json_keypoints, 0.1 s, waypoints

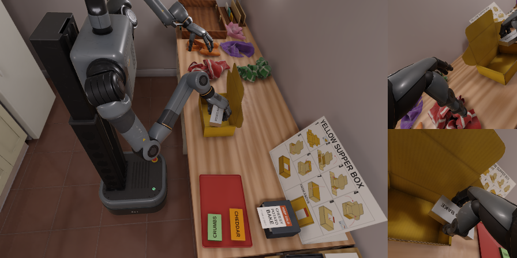R 502 -65 957, 1 0 -100, 96 -27 1, 51, tips 17 11 123, 26 79 124, 6 79 124, -15 79 121. L 449 325 1057, 16 -20 -97, -92 33 -22, 96, tips 17 12 122, 29 -106 123, 6 -107 125, -18 -107 121. Base. Camera 278 -780 1743, 10 62 -78, 99 -9 6
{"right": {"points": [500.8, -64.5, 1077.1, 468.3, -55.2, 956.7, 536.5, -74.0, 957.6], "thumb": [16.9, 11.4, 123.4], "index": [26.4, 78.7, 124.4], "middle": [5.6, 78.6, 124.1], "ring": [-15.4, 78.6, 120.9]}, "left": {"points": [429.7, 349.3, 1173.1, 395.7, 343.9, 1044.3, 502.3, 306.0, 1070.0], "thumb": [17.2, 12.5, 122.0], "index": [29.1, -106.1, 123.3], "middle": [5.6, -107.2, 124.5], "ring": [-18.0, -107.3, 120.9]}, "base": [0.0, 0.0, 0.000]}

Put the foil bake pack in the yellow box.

{"right": {"points": [503.7, -2.8, 1068.2, 476.5, -0.6, 948.0, 532.6, -4.2, 948.4], "thumb": [17.7, 21.8, 122.6], "index": [25.5, 72.7, 123.7], "middle": [5.6, 74.9, 123.4], "ring": [-15.5, 77.6, 120.8]}, "left": {"points": [429.7, 349.2, 1172.7, 395.7, 343.6, 1043.9, 502.1, 305.5, 1069.7], "thumb": [17.1, 12.6, 122.1], "index": [29.1, -106.1, 123.9], "middle": [5.6, -106.3, 125.0], "ring": [-18.4, -107.1, 121.0]}, "base": [0.7, 0.0, 0.000]}
